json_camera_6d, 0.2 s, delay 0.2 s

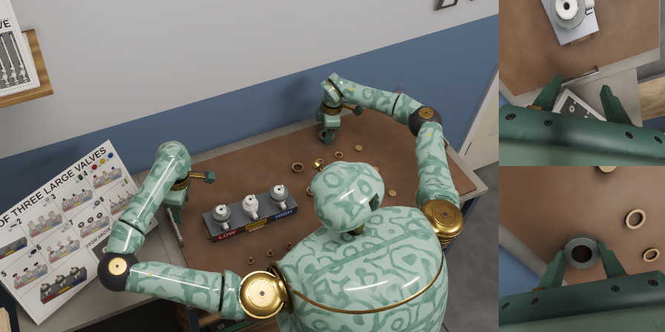R 257 -105 1788, -1 63 78, 2 78 -63, 52. L -184 115 1453, -1 63 78, -17 76 -62, 62. Base. Camera 1348, 1 -63 -78
{"right": {"position": [0.257, -0.105, 1.788], "rotation": [1.000, -0.005, 0.020, 0.016, 0.778, -0.627], "gripper": 0.052}, "left": {"position": [-0.184, 0.115, 1.453], "rotation": [0.985, 0.135, -0.104, -0.170, 0.764, -0.623], "gripper": 0.062}, "base": [0.000, 0.000, 0.000]}

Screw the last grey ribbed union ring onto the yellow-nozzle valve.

{"right": {"position": [0.257, -0.126, 1.763], "rotation": [1.000, -0.005, 0.020, 0.017, 0.780, -0.626], "gripper": 0.042}, "left": {"position": [-0.184, 0.115, 1.453], "rotation": [0.985, 0.135, -0.104, -0.170, 0.764, -0.623], "gripper": 0.062}, "base": [0.000, 0.000, 0.000]}
